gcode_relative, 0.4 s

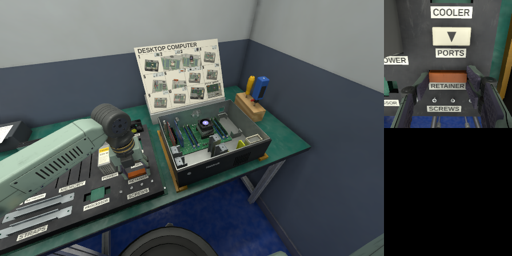R 571 55 20, 0 0 -100, 1 -100 0, 63. Base. Camera 233 -30 513, 67 -26 -69, -36 -93 0

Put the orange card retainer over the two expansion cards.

G91 G1 X-0.1 Y-0.2 Z14.0 A0.0 B0.0 C0.0 S49.7
